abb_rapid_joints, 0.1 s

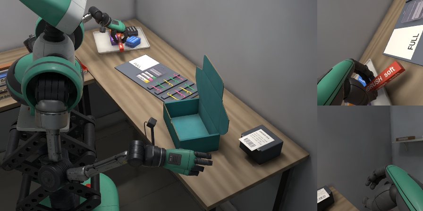R joints 0 21 35 123 42 -48 34, 516 -434 194, 74 35 -58, 63 -66 40, 24, tips 15 27 124, 24 66 125, 6 66 125, -10 41 66, -22 39 59. L joints -35 35 61 116 59 -63 -24, 305 608 79, 5 26 -97, -99 -8 -7, 17, tips 15 -30 124, 24 -62 125, 7 -63 125, -10 -43 56, -22 -41 51. Torso joints 222. Base. Camera 250 -1339 1120, 11 79 -61, 99 -13 0
T_ROB_R: MoveAbsJ [-0.2,20.9,35.1,122.8,42.0,-48.3,34.1], vmax, fine, tool0;
T_ROB_R: g_MoveTo 24.1;
T_ROB_R: Set_thumb [14.7,27.1,124.1];
T_ROB_R: Set_index [23.9,66.3,125.3];
T_ROB_R: Set_middle [6.0,66.1,125.2];
T_ROB_R: Set_ring [-9.7,40.6,66.1];
T_ROB_R: Set_little [-21.5,39.1,59.5];
T_ROB_L: MoveAbsJ [-34.8,35.1,60.8,115.8,58.9,-63.3,-24.1], vmax, fine, tool0;
T_ROB_L: g_MoveTo 17.1;
T_ROB_L: Set_thumb [14.8,-30.3,124.4];
T_ROB_L: Set_index [24.1,-62.1,125.1];
T_ROB_L: Set_middle [6.6,-62.8,125.2];
T_ROB_L: Set_ring [-9.9,-42.9,55.9];
T_ROB_L: Set_little [-21.7,-41.4,51.1];
Set_torso [222.2];
Set_base [0.0,0.0,0.0];

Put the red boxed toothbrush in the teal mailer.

T_ROB_R: MoveAbsJ [-0.2,20.9,35.1,122.8,42.0,-48.3,34.0], vmax, fine, tool0;
T_ROB_R: g_MoveTo 24.3;
T_ROB_R: Set_thumb [14.6,27.1,124.9];
T_ROB_R: Set_index [24.1,66.6,125.6];
T_ROB_R: Set_middle [6.0,66.2,125.3];
T_ROB_R: Set_ring [-9.8,40.1,66.0];
T_ROB_R: Set_little [-21.3,39.1,59.5];
T_ROB_L: MoveAbsJ [-31.8,34.7,53.8,120.9,52.7,-60.5,-17.3], vmax, fine, tool0;
T_ROB_L: g_MoveTo 2.6;
T_ROB_L: Set_thumb [16.6,-45.9,119.6];
T_ROB_L: Set_index [22.9,-54.9,123.3];
T_ROB_L: Set_middle [6.2,-56.1,122.5];
T_ROB_L: Set_ring [-10.0,-42.3,56.1];
T_ROB_L: Set_little [-20.9,-40.5,51.7];
Set_base [0.0,0.1,0.0];
